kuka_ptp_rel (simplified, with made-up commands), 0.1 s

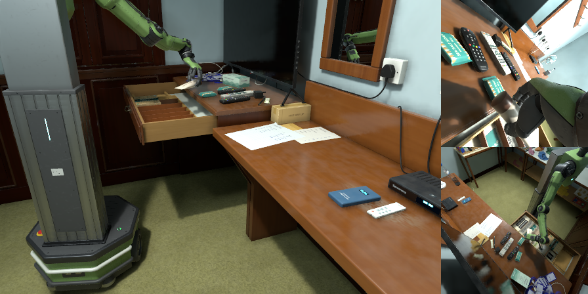R joints 28 38 44 -105 101, 350 -567 871, -23 17 -96, -70 -71 4, 37, tips 16 20 124, 24 70 125, 7 73 125, -10 43 56. Torso joints 817. Base. Camera -1362 -585 1226, 92 -7 -39, -8 -100 0

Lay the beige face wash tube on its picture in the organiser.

PTP_REL {A1 -1.85, A2 -1.82, A3 3.10, A4 -1.21, A5 7.50}
GRIP(22.0)
